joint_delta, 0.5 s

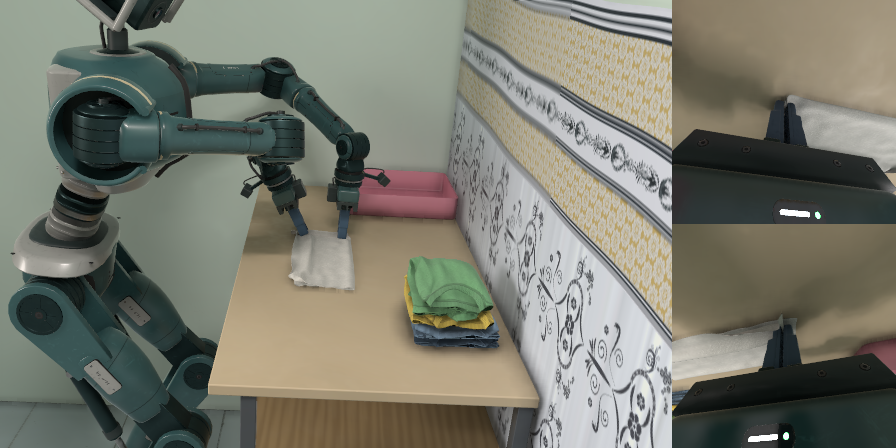R joints 86 -18 -111 82 -118 76 -70, 394 169 17, 44 2 -90, 1 100 3, 2. L joints 90 34 -111 88 94 -71 -128, 486 164 14, -5 -2 -100, -2 -100 2, 4. Torso joints 338. Base. Camera 340 -1385 646, 8 93 -37, 100 -6 6

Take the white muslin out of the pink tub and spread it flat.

R531538522563507510514498 L524479510508507463528502 B500500500
